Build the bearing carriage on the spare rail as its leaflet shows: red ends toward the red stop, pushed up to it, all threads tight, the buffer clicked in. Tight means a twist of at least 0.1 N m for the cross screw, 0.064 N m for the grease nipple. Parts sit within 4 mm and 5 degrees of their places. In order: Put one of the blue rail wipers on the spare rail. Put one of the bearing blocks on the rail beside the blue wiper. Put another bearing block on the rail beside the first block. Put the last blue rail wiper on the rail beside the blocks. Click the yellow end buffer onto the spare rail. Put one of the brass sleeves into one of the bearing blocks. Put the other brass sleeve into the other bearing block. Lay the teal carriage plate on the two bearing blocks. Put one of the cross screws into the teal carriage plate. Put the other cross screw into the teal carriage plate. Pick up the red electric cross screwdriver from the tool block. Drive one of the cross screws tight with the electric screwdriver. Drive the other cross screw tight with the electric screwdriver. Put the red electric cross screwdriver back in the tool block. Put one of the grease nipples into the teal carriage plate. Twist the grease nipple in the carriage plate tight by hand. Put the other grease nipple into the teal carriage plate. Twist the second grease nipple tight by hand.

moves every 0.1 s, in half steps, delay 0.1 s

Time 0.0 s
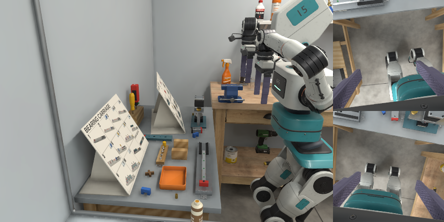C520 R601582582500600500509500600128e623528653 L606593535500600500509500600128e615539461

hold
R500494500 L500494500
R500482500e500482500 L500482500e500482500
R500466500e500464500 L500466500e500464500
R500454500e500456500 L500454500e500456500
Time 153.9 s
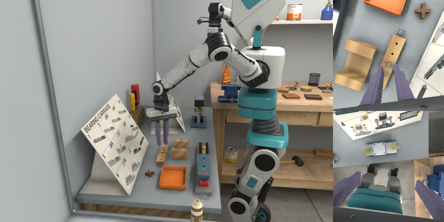C520 R566563628500600500537500593128e607510690 L495642523500600500408500461023e548531495

L500532500501504501500
L500532500501504501500
L500530500
L500524500
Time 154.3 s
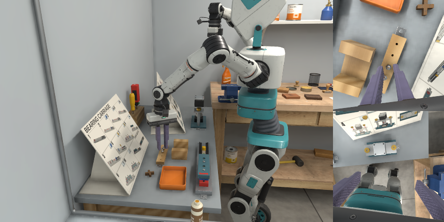C520 R566563628500600500537500593128e607510690 L495649523500600500406500465023e545534496

L500514500
hold
hold
L500500500500500500477
hold
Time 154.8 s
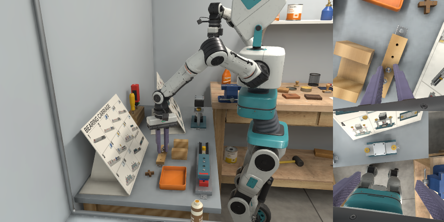C520 R566563628500600500537500593128e607510690 L495652523500600500406500465023e545535496

hold
hold
hold
hold
L500476500
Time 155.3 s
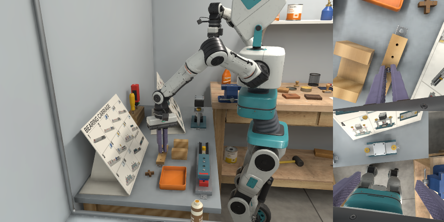C520 R566563628500600500537500593128e607510690 L495652523500600500406500465012e545535496

L501454499500494500500
L510444487499470499500
L523448475499444499500e535454499
L529460469500430500500
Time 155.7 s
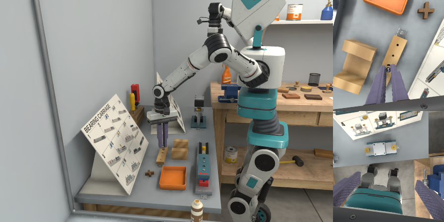C520 R566563628500600500537500593128e607510690 L496642521500600500413500450012e551527494

L527474468500424500500
L527486468499422499500
L527490465499424499500
L529494467499424499500e526484495
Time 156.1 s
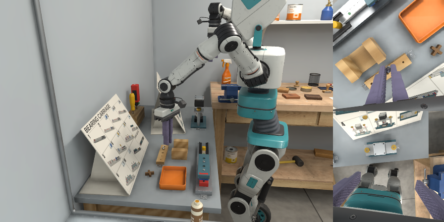C520 R566563628500600500537500593128e607510690 L503637514500600500455500411012e558520495

L529496467500424500500e526488489
L527498468500424500500e526490489
L527498468500424500500e524488493
L530500468499424499500e523492492
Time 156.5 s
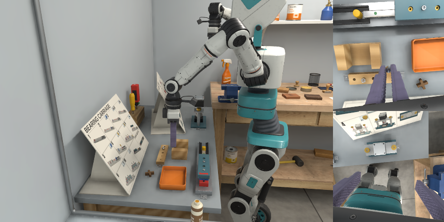C520 R566563628500600500537500593128e607510690 L509636506499600500512500401012e564518492

L527498468499424499500e523490495
L527498468500424500500e523490495
L527498468500424500500e523488498
L529498467499424499500e521490496
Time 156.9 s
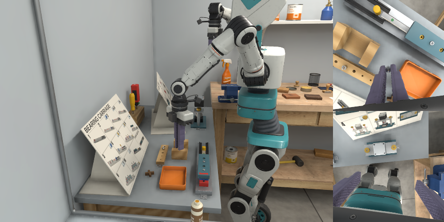C520 R566563628500600500537500593128e607510690 L515636499499600500565501424012e569515491

L529498467499424499500e526494492
L527498468500424500500e524492496
L527498468500424500500e523492498
L529498467500424500500e520492500
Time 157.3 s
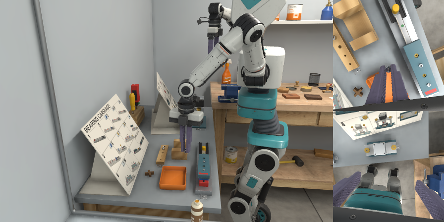C520 R566563628500600500537500593128e607510690 L521635492499600500596501473012e575514490

L529500467500424500500e514488506
L527498468499424499500e516492502
L527498468499424499500
L529498467500422500500
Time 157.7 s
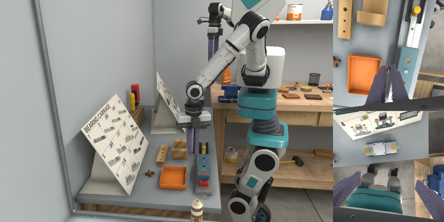C520 R566563628500600500537500593128e607510690 L527635485500600500595500531012e578512491

L529498467500424500500
L527498468500426500500
L526500469500428500500
L522508476500444500500
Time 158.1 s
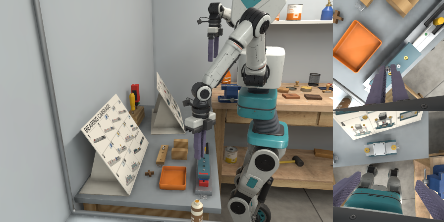C520 R566563628500600500537500593128e607510690 L534635477499600500561501579012e578508494

L513516485500464500500
L507514493499482499500
hold
L500500500500500500500
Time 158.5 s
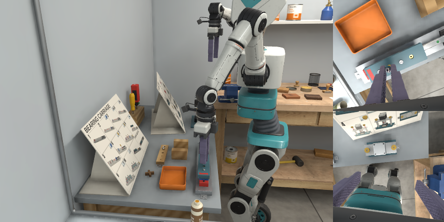C520 R566563628500600500537500593128e607510690 L536637474500600499541501591012e576509495

hold
hold
L500502500500492500500
L500502503500484500500
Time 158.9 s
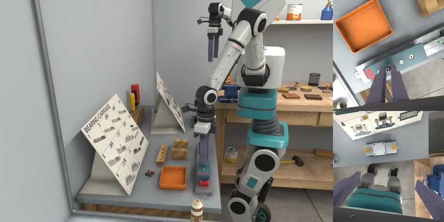C520 R566563628500600500537500593128e607510690 L536637474500600499540501592012e576509495

L500504503501476499500
L500508503503468500500
L500508500501466501500
L500508500500464500500e490502504
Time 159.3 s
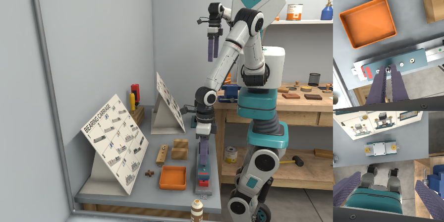C520 R566563628500600500537500593128e607510690 L536638475500600500523500597012e574509496

L501508501500464500500e487502504
L501508501500466500500e484500507
L501506501500474500500e487500507
L499504501501482499500
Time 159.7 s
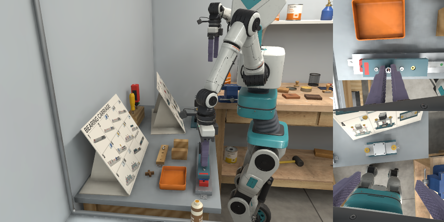C520 R567563628500600500537500593128e607510690 L536640475499600500494500600012e570509497

L500506500501488499500
hold
hold
L499506501500542500500
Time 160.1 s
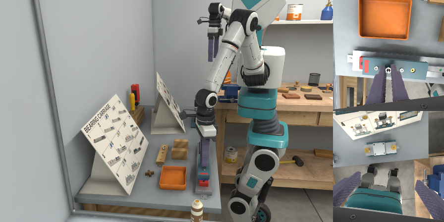C520 R567563628500600500537500593128e607510690 L536640475500600500488499599012e570509498

L500506503500588500500
L500506503500608500500e539514462
L501506501501610501500
L501506501501608501500
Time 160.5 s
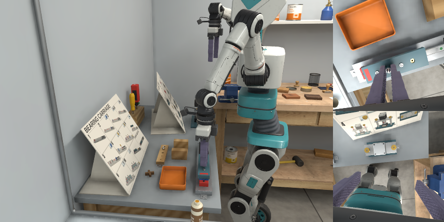C520 R566563628500600500537500593128e607510690 L536640475500600500549500587012e577512491

L500506503500608500500
L500506503501610499500
L501506501503610500500
L501506501501610501500
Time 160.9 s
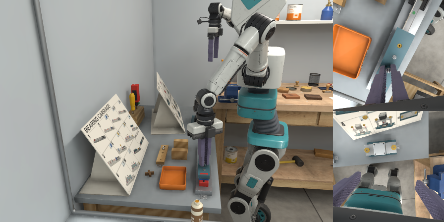C520 R566563628500600500537500593128e607510690 L536640475500600500597500524012e585516484

L501506501501610501500
L501506501501608499500
L501506501500608500500
L501506501501610501500
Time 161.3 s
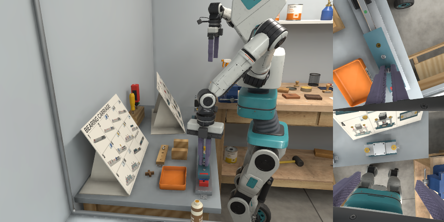C520 R566563628500600500537500593128e607510690 L537640475500600500584500446012e591521478

L501506501501610499500
L500506500501610499500
L501506501501610501500
L501506501501608501500
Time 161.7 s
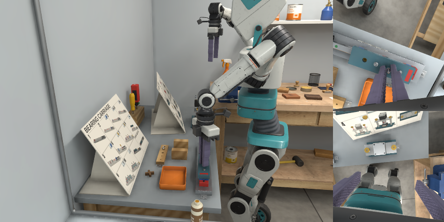C520 R566563628500600500537500593128e607510690 L537640475500600500517500401012e596526474

L500506500500608500500
L500506500500610500500
L500506500500610500500e514528483
L500506500500610500500
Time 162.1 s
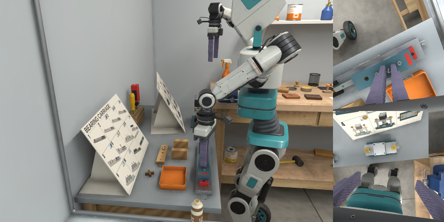C520 R566563628500600500537500593128e607510690 L537640475500600500448500414012e598530472

L500506500500610500500
L500506500500608500500
L500506500500608500500
L500506500500610500500
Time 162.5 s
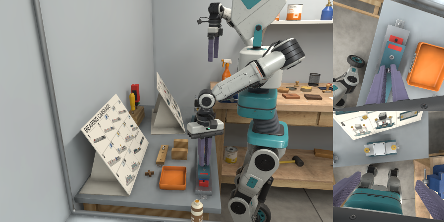C520 R566563628500600500537500593128e607510690 L537640475500600500401500489012e601535469

L500506500500602500500
L500506500500564500500e506516494
L500506500500524500500
hold
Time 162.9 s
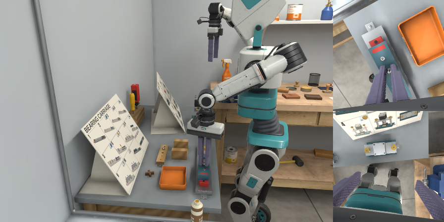C520 R566563628500600500537500593128e607510690 L536640475500600500411500545012e603538468

hold
L500506500500502500510
L500506500500502500508
hold
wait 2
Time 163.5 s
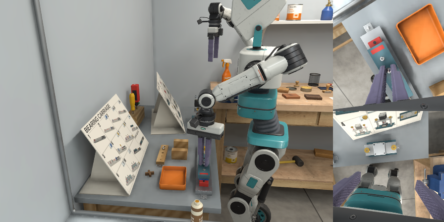C520 R566563628500600500537500593128e607510690 L537641475500600500411500546021e603538468

L500500500500500500500
L500498500500492500500
L500496500500452500500
L500496500500408500500
